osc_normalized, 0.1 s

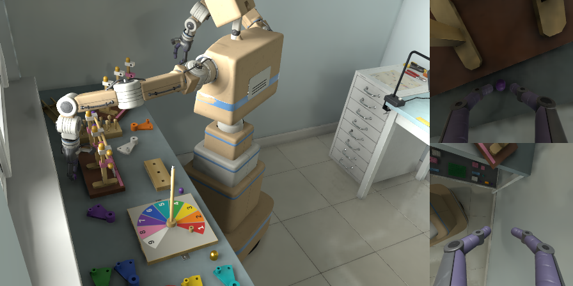R 420 -99 181, 37 -1 -93, 85 -40 34, 35, tips 0 -27 146, 0 25 146. L 254 729 27, 8 0 -100, -63 77 -5, 30, tips 0 24 146, 0 -23 146. Base. Camera -779 1425 1051, 42 -70 -58, -82 -57 9

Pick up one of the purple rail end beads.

[0.000, 0.000, 0.000, 0.000, 0.000, 0.000, 0.44, 0.000, 0.000, 0.000, 0.000, 0.000, 0.000, 0.001, -0.005, -0.013, 0.000, 0.000, 0.000, 0.61, 0.000, -0.033, -0.001, 0.000, 0.033, -0.001, 0.000, 0.000, 0.000]
